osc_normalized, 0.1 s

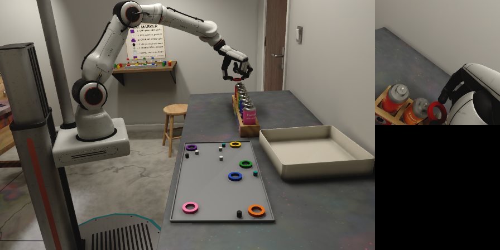R 780 153 162, 3 -2 -100, 94 -35 3, 22, tips 24 37 154, 24 97 156, 9 64 89, -14 61 79, -31 59 72. Base. Camera 142 -1244 517, 23 90 -36, 96 -27 -6

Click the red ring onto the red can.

[0.076, 0.111, -0.013, 0.002, 0.004, 0.006, 0.90, 0.000, 0.000, 0.000, 0.000, 0.000, 0.000, 0.000, 0.000, 0.000, 0.000, 0.000, 0.000, 0.000, 0.000, 0.000, 0.000, 0.000, 0.000]
